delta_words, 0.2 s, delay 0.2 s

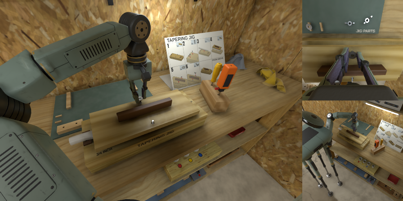R -46 331 411, 0 100 1, 90 0 43, 22. Base. Camera 476, 0 66 75, 100 0 0

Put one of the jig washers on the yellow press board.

R down 10 near 1 tipaway 0 close 22 B500500500
